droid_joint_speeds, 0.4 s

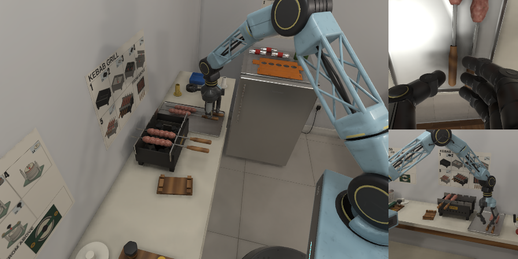R joints 34 49 3 87 -14 43 56, 690 -429 911, -4 -12 -99, 22 -97 10, 24, tips 0 -25 175, 30 22 178, 0 23 178, -30 22 178. Torso joints 555. Base. Camera 350 505 1658, 31 -68 -66, -89 -45 4

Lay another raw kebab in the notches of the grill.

[-0.01, 0.06, -0.02, 0.00, 0.00, -0.06, 0.01, 0.84, 0.000, 0.000, 0.000, 0.000, 0.000, 0.000, 0.000, 0.000, 0.000, 0.000, 0.000, 0.000, 0.000, 0.000, 0.000, 0.000]
